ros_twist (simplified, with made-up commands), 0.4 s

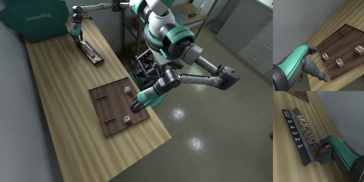R 579 -305 44, 0 1 -100, 61 80 1, 19, tips 12 30 124, 23 64 125, 6 64 125, -10 40 63, -21 39 57. L 383 416 176, 0 -1 -100, -100 1 0, 96, tips 15 12 123, 21 -106 124, 4 -106 125, -13 -107 122, -28 -104 102. Base. Camera 573 638 786, -27 -42 -86, -91 40 9

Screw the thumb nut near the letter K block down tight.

right_twist: {linear: {x: 0.000, y: 0.000, z: -0.001}, angular: {x: 0.00, y: 0.00, z: -0.52}}
right_gripper: {position: 0.004}
right_thumb: {thumb_x: 0.003, thumb_y: 0.002, thumb_z: -0.002}
right_index: {index_x: 0.000, index_y: -0.003, index_z: -0.001}
right_middle: {middle_x: 0.001, middle_y: -0.003, middle_z: -0.001}
right_ring: {ring_x: 0.000, ring_y: 0.000, ring_z: -0.006}
right_little: {little_x: 0.000, little_y: 0.000, little_z: -0.007}
left_twist: {linear: {x: 0.000, y: 0.000, z: 0.000}, angular: {x: 0.00, y: 0.00, z: 0.00}}
left_gripper: {position: 0.096}
left_thumb: {thumb_x: 0.000, thumb_y: 0.000, thumb_z: 0.000}
left_index: {index_x: 0.000, index_y: 0.000, index_z: 0.000}
left_middle: {middle_x: 0.000, middle_y: 0.000, middle_z: 0.000}
left_ring: {ring_x: 0.000, ring_y: 0.000, ring_z: 0.000}
left_little: {little_x: 0.000, little_y: 0.000, little_z: 0.000}
cmd_vel: {linear: {x: 0.000, y: 0.000}, angular: {z: 0.000}}
